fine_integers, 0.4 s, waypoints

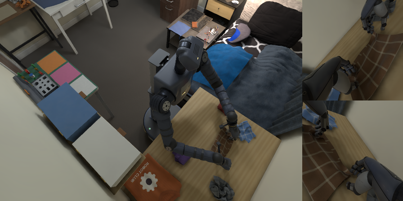R 616 -176 12, -3 -2 -100, 89 45 -4, 29, tips 15 25 124, 21 69 125, 4 68 125, -13 68 122, -28 70 109. L 569 38 10, -4 1 -100, -94 34 4, 28, tips 15 -25 124, 21 -68 125, 4 -69 125, -13 -67 122, -28 -69 109. Base. Camera 301 -566 1310, -29 33 -90, 79 62 -3
61636,-17605,1160,-16311,-26612,537,2881,1527,2451,12444,2119,6865,12513,392,6800,12517,-1268,6793,12163,-2797,6985,10909,56884,3787,1040,17841,-25558,-520,2799,1474,-2537,12436,2145,-6798,12495,405,-6875,12518,-1299,-6750,12173,-2788,-6853,10914,0,0,0

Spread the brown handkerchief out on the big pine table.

62605,-17670,2797,-16448,-26585,359,4333,1522,1670,12443,2124,7641,12510,391,7695,12519,-1269,7770,12148,-2797,7980,10911,57885,3782,2684,17656,-25762,-414,4696,1455,-1453,12434,2132,-7904,12505,400,-7953,12528,-1201,-7957,12169,-2697,-8087,10917,0,0,-2
